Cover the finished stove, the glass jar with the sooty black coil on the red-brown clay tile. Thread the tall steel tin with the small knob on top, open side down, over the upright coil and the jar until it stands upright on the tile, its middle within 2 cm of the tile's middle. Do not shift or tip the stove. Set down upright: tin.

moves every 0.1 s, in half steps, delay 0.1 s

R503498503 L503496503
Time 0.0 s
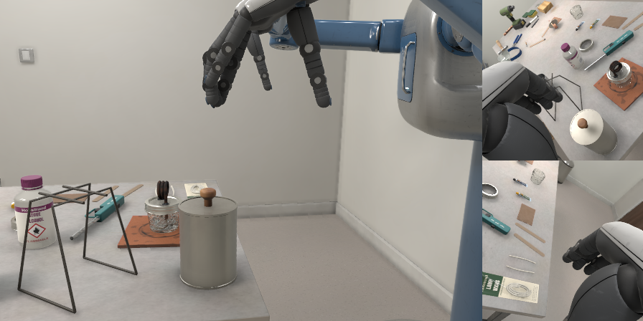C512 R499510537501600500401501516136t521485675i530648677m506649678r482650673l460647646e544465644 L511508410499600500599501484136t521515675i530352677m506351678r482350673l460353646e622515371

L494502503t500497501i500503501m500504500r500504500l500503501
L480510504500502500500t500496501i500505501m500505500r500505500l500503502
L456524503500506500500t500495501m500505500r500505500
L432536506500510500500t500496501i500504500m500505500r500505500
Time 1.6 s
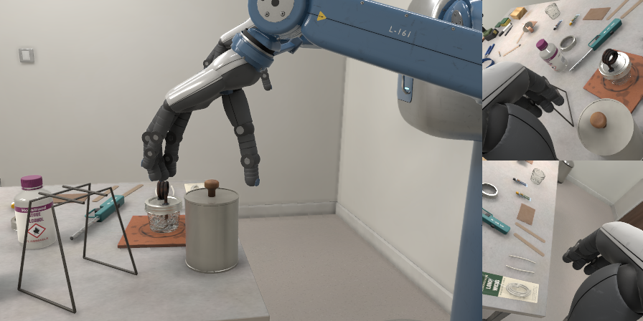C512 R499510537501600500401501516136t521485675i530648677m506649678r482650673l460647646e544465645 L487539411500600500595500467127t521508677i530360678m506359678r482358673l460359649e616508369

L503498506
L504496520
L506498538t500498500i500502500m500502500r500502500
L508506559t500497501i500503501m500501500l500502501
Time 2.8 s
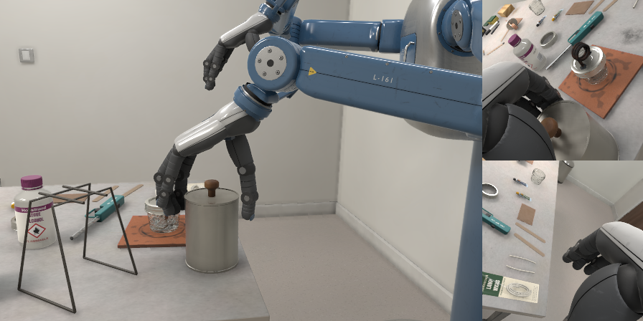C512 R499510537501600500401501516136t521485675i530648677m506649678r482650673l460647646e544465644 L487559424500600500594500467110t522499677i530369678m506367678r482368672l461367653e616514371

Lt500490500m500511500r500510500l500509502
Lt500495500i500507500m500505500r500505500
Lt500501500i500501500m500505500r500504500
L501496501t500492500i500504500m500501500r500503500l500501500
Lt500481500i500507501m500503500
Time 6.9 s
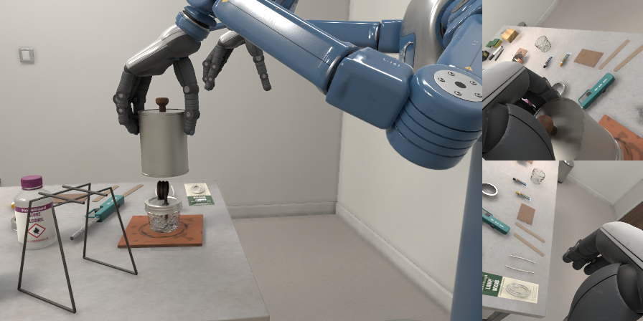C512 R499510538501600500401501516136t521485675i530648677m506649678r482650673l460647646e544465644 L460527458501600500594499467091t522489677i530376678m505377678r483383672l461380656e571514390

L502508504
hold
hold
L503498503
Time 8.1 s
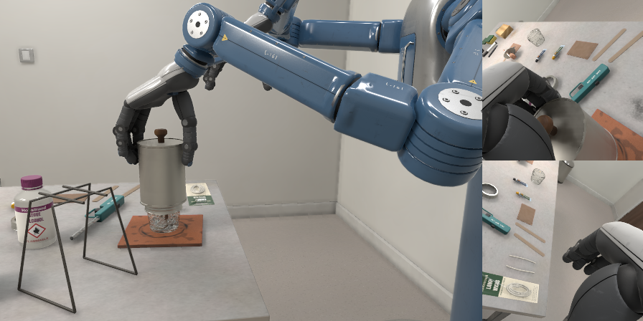C512 R499510537501600500401501516136t521485675i530648677m506649678r482650673l460647646e544465644 L459544459500600500594500467091t522489677i530376678m505377678r483383672l461380656e575520391

L503538503
L504542501
L504542501
L503538500
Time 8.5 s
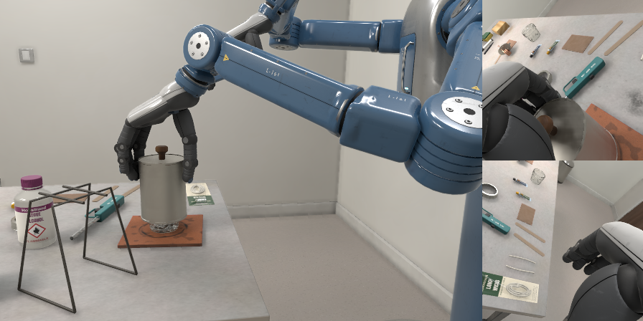C512 R499510537501600500401501516136t521485675i530648677m506649678r482650673l460647646e544465644 L459553459500600500594500467091t522489677i530376678m505377678r483383672l461380656e577523391

L501526501
L503518503
L503506503
hold
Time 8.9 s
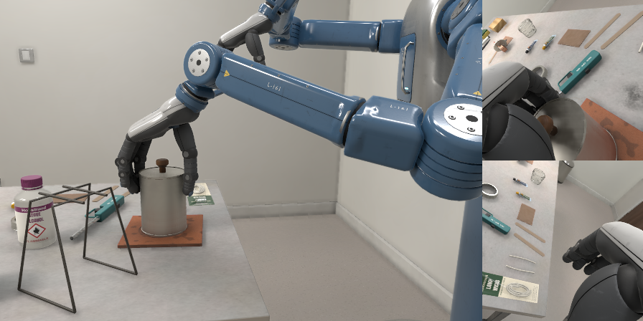C512 R499510537501600500401501516136t521485675i530648677m506649678r482650673l460647646e544465644 L459559459500600500594500467091t521489677i530377678m505377678r483383672l461380656e579525391

hold
Lt500481499i499512500m501507499
Lt500494500i500504500m500502500
Lt500501500i500499500m500499500
Lr500499500l500499500
Li500499500m500499500r500498500l500498500
Lt500501500i500499500m500499500l500498500
Lt500502500i500497500m500497500r500496500l500497500
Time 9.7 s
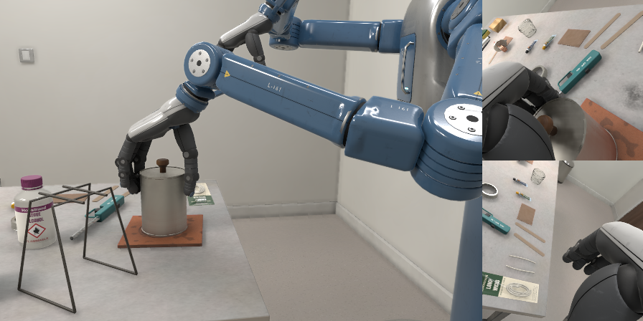C512 R499510537501600500401501516136t521485675i530648677m506649678r482650673l460647646e544465644 L459559459500600500594500467095t521491676i530375678m505376678r483382672l461378655e579525391

Lt500507500i500493500m500494500r500491500l500492498
L501482501t500509500i500491500m500491500r500485500l500488497
L501464501t500511500i500490500m500490500r500485500l500488496
L501440501t500510500i500491500m500489500r500486500l500489496
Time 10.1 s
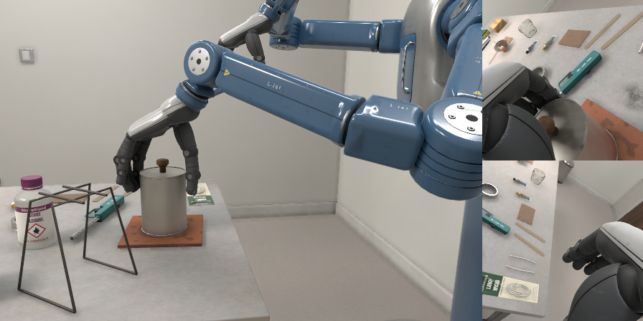C512 R499510537501600500401501516136t521485675i530648677m506649678r482650673l460647646e544465644 L459557459500600500594500467111t521499677i530366678m505368678r482369673l460367653e579525391

L504424501t500510500i500492501m500489500r500489500l500491496
L504402501t500510499i500492500m500489500r500490500l500491496
L509392502t500508499i500493499m500492500r500491500l500493496
L527398506
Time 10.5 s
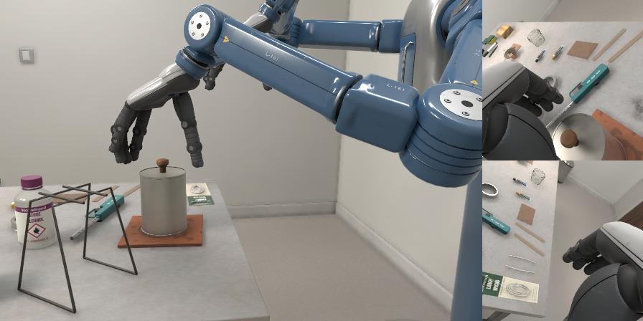C512 R499510537501600500401501516136t521485675i530648677m506649678r482650673l460647646e544465644 L460540459499600500594500467136t521513676i530354678m505354678r482354673l460356647e575520390

L546414509
L548442506
L538466505
L521488503
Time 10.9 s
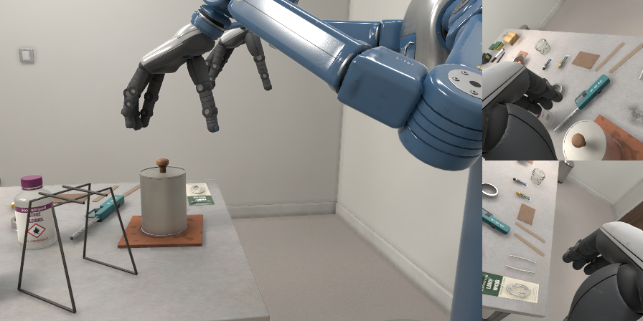C512 R499510537501600500401501516136t521485675i530648677m506649678r482650673l460647646e544465644 L468525460499600500594501467136t521516675i530351677m505351678r482350673l461355647e574514388

L509496502
hold
hold
hold
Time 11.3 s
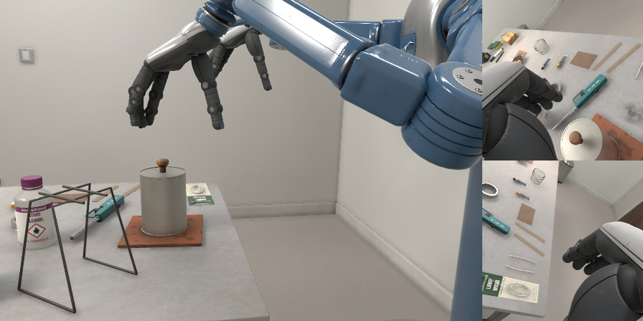C512 R499510537501600500401501516136t521485675i530648677m506649678r482650673l460647646e544465644 L469524460500600500594500467136t521516675i530351677m505351678r482350673l461355647e575513387

hold
hold
hold
hold
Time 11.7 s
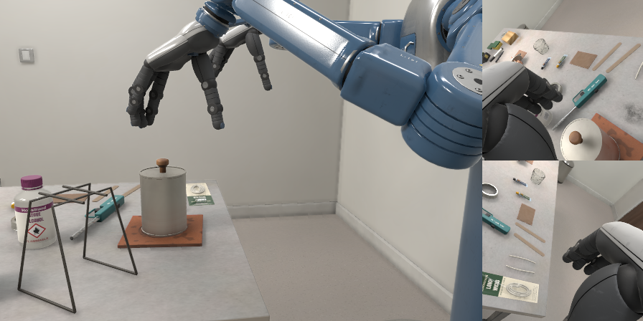C512 R499510537501600500401501516136t521485675i530648677m506649678r482650673l460647646e544465644 L469524460500600500594500467136t521516675i530351677m505351678r482350673l461355647e575513387

hold
hold
hold
hold
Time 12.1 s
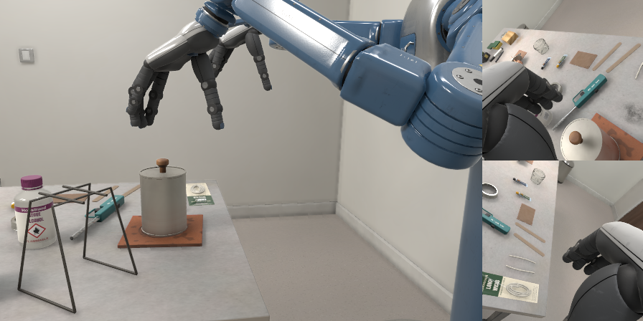C512 R499510537501600500401501516136t521485675i530648677m506649678r482650673l460647646e544465644 L469524460500600500594500467136t521516675i530351677m505351678r482350673l461355647e575513387

hold
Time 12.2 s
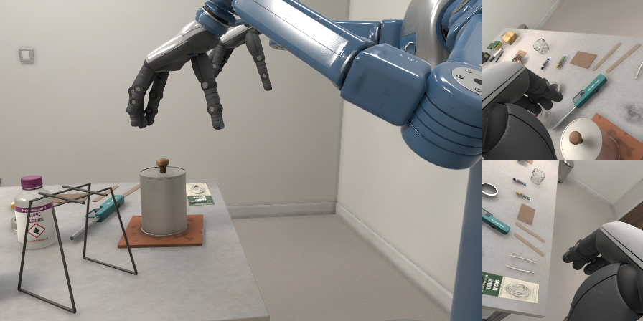C512 R499510537501600500401501516136t521485675i530648677m506649678r482650673l460647646e544465644 L469524460500600500594500467136t521516675i530351677m505351678r482350673l461355647e575513387

hold
hold
hold
hold
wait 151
done
